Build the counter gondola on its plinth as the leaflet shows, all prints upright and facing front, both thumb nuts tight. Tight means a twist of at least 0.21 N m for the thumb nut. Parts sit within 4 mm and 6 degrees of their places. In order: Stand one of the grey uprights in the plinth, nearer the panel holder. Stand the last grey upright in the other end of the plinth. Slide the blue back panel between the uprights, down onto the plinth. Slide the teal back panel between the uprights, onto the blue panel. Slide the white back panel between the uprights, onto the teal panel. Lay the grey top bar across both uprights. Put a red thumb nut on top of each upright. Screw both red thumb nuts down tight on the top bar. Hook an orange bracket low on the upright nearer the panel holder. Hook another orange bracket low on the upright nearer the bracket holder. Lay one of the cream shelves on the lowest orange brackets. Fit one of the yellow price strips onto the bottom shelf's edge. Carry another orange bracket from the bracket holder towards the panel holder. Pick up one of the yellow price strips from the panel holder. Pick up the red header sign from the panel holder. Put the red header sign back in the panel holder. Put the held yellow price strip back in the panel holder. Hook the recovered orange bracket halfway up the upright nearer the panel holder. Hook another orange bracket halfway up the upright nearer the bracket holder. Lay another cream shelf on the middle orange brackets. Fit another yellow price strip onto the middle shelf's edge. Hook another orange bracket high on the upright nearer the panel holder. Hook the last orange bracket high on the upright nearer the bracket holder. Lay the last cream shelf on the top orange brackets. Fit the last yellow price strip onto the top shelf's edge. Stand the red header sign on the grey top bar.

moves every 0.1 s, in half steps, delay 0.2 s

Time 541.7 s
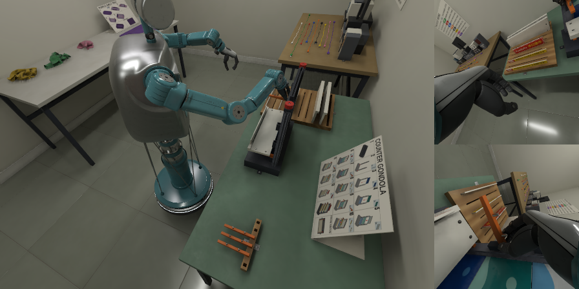C547 R589664480545588486537496593005t514537624i523557625m506556625e510633414 L515654557500600500404500474026t515474624i523432626m506432625e432620592

Rt500499500i500501500m500501500
Rt500499500i500502500
Rt500499500i500502500m500502500
Rt500498500i500502500m500502500
Rt500496500i500504500m500506500
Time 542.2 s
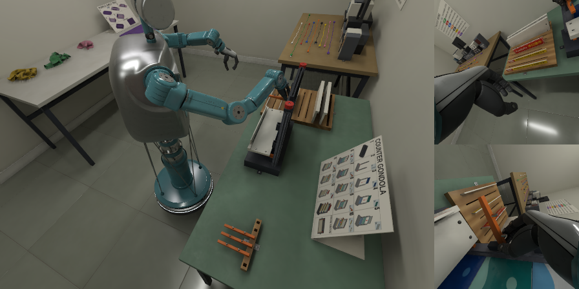C547 R589664480545588486537496593009t514535624i523559625m506558626e510633414 L515654557500600500404500474026t515474624i523432626m506432625e432620592

Rt501495500
Rt501497500i500503500
hold
Rm501500500 L499498502
R495490502 L498492510500504500500
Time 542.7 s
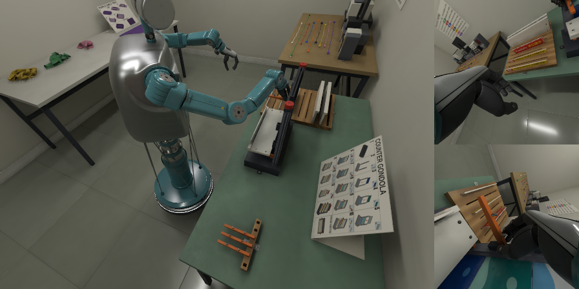C547 R589664480545588486537496593018t515530624i523563625m506564626e510633414 L515654557500600500404500474026t515474624i523432626m506432625e432620592

R488480504 L494480521500510500500
R480464503 L488462543500520500500
R470454501500500504500 L485444563500528500500
R455452489503498510500 L482432576500532500500
R442458472504496517500 L479428582500536500500
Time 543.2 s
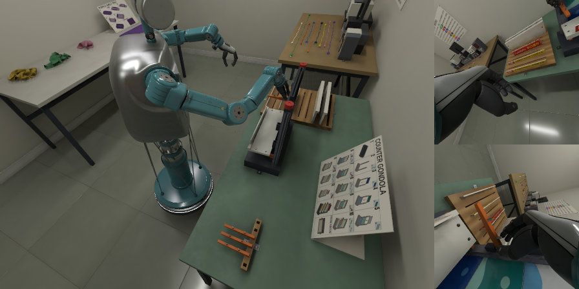C547 R585657480545588486537496593019t515530624i523564625m507564626e511632412 L513646565500600500401500487026t515474624i523432626m506432625e425613595

R432468453505494521500 L478428579500536500500
R426476442504494523500 L480432576500534500500
R422490434504494523500 L484444565500528500500
R425500428505494521500 L488458549500522500500
R428510425505494521500 L492470533500516500500
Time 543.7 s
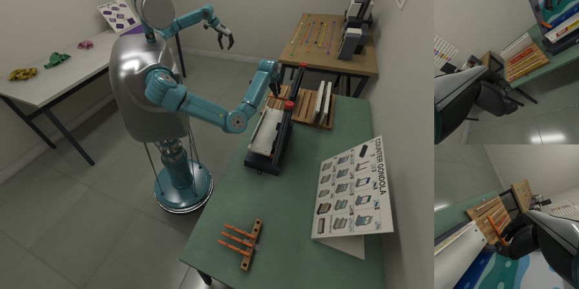C547 R566649468530595491533498594019t515530624i523564625m507564626e508635398 L508628585501600500401501517026t515474624i523432626m506432625e416604598

R428514425505494521500 L495482519500510500500
R429514424505494521500 L496492509
R430514424505496521500
R433514429505496521500 L500500500
R439512436504496519500
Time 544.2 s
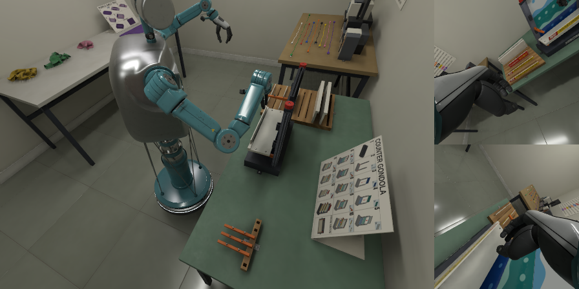C547 R547652448513599497529499596019t515530624i523564625m507564626e498640377 L506624590501600499403501525026t515474624i523432626m506432625e417603598

R450508447502496516500
R460504459502496511500
R472504472501498509500
R483502483
R492502493500500504500
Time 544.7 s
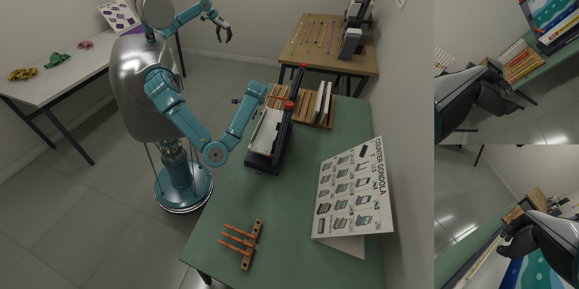C547 R534654435501600500526500597019t515530624i523564625m507564626e489640365 L506624590501600500403501525026t515474624i523432626m506432625e417603598

hold
hold
hold
B501500497
B504502490
R503500499 B507504480
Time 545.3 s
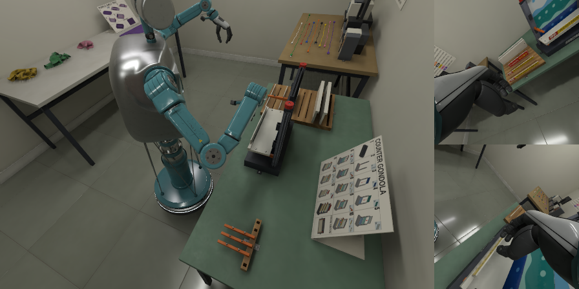C547 R533654434500600500526500597019t515530624i523564625m507564626e488640364 L506624590501600500403501525026t515474624i523432626m506432625e418603598

B511506470
B516508460
B520510451
B522512444
B524513437
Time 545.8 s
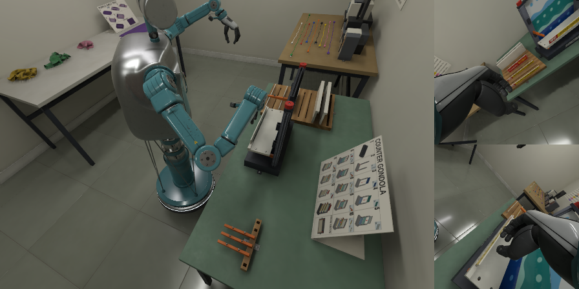C547 R535654425500600500536500593019t515530624i523564625m507564626e481639360 L525624584501600500407501536026t515474624i523432626m506432625e441603602

B527513431
B529513427
B530514425
B530514423
B530514423
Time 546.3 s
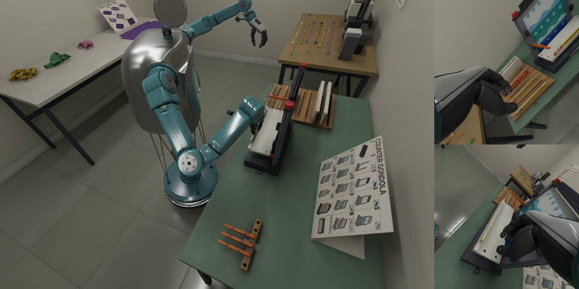C547 R535654405500600500559500581019t515530624i523564625m507564626e465639356 L566624561500600499419501559026t515474624i523432626m506432625e492603600

B529514425
B528514428
B526513432
B524512438
B521511445
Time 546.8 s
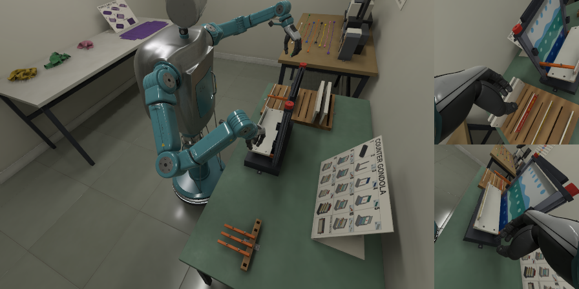C547 R528654384500600500580500560019t515530624i523564625m507564626e448639356 L603624523500600499439501580026t515474624i523432626m506432625e542603582

B518509453
B515507462
B511506472
B507504482
B503502492
